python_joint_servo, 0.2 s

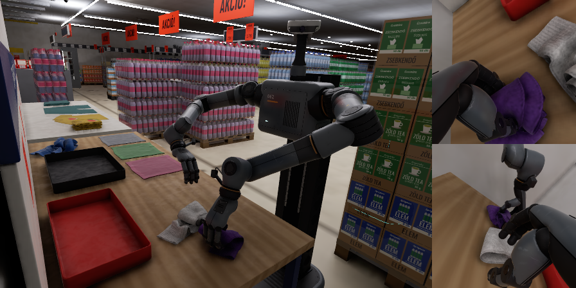R joints 34 70 -47 111 117 -41 -58, 507 -126 101, 7 33 -94, 18 92 34, 50, tips 17 13 123, 27 80 125, 6 80 125, -16 80 121. L joints 74 55 -100 102 53 -56 93, 584 148 32, -25 -6 -97, -94 -22 25, 33, tips 17 -21 124, 26 -71 125, 6 -70 125, -15 -71 121. Torso joints 676. Base. Camera 1026 654 537, -61 -74 -29, -78 63 4
right.servo_j([0.592, 1.216, -0.820, 1.944, 2.042, -0.717, -1.009])
right.gripper.move(0.050)
right.move_thumb(0.017, 0.013, 0.123)
right.move_index(0.027, 0.080, 0.125)
right.move_middle(0.006, 0.080, 0.125)
right.move_ring(-0.016, 0.080, 0.121)
left.servo_j([1.286, 0.963, -1.742, 1.786, 0.931, -0.983, 1.620])
left.gripper.move(0.033)
left.move_thumb(0.017, -0.021, 0.124)
left.move_index(0.026, -0.071, 0.125)
left.move_middle(0.006, -0.070, 0.125)
left.move_ring(-0.015, -0.071, 0.121)
torso.move(0.676)
base.move(0.000, 0.000, 0.000)

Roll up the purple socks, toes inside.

right.move_index(0.026, 0.080, 0.125)
right.move_ring(-0.015, 0.080, 0.121)
left.servo_j([1.280, 0.965, -1.742, 1.785, 0.902, -0.977, 1.634])
left.gripper.move(0.043)
left.move_thumb(0.017, -0.012, 0.123)
left.move_index(0.026, -0.076, 0.125)
left.move_middle(0.006, -0.075, 0.125)
left.move_ring(-0.015, -0.076, 0.121)
